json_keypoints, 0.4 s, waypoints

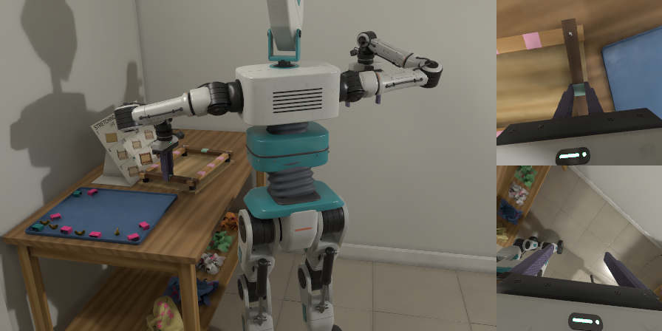R 310 -429 1077, 0 0 -100, 0 -100 0, 128. L 397 400 814, 0 0 -100, -79 61 0, 25. Base. Camera -1529 538 1623, 90 -23 -38, -25 -97 -3
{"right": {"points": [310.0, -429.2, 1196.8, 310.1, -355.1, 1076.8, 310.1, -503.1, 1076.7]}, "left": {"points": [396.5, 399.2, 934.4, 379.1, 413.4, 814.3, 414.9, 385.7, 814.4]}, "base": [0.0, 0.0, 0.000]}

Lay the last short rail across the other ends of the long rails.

{"right": {"points": [310.2, -429.1, 1196.8, 310.2, -355.1, 1076.8, 310.2, -503.1, 1076.8]}, "left": {"points": [396.5, 399.1, 933.2, 372.2, 418.5, 813.2, 421.2, 380.6, 813.2]}, "base": [-0.1, 0.0, 0.000]}
